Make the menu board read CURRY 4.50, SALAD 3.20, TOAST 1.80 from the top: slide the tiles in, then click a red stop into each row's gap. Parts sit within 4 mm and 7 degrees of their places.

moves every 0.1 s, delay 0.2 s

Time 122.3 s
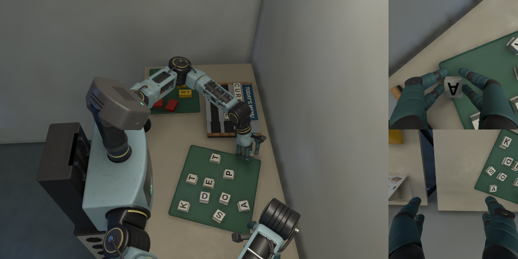C553 R546718312500600500491500600112t519434631i519566631m481566631r481434631e496686258 L558773426527593474429501429016t519517629i519485628m481476631r481524631e481715487

L486500532500544501500
L486500532500544501500
L486500532500545500500
L486500532500545500500
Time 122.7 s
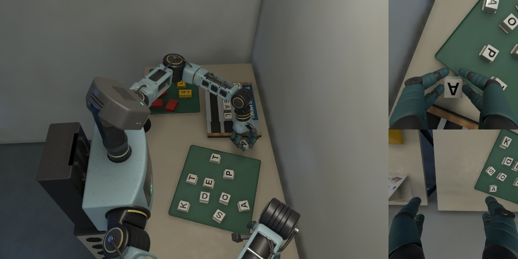C553 R546718312500600500491500600112t519434631i519566631m481566631r481434631e496686258 L553773438508593463402500480016t519517629i519485628m481476631r481524631e478715489

L486500531500545500500e510497495
L486500531501544501500
L486500531501544501500
L485500530501544501500
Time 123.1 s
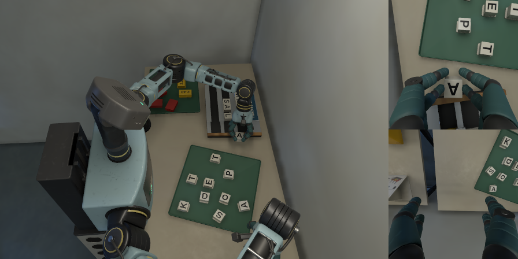C553 R546718312500600500491500600112t519434631i519566631m481566631r481434631e496685258 L548773449489592464405501532016t519517629i519485628m481476631r481524631e480715488

L485500530501545500500
L485501530501545500500
L485503530501545500500
L486505528502544501500
